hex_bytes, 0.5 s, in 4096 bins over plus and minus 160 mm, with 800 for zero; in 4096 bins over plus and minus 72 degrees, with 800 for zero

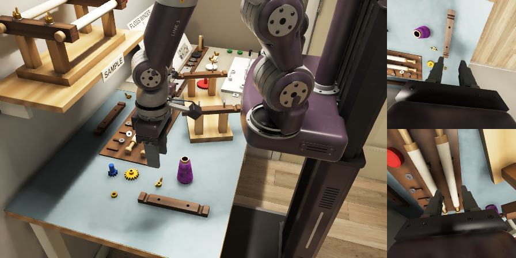R -112 638 865, -8 97 -24, 96 0 -29, 46. L -79 499 522, 1 100 -1, -26 0 -97, 38. Base. Camera 700, 1 63 78, 100 -1 0

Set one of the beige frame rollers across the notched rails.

8328189128008008008407FD7F87FE80080080098A800800800
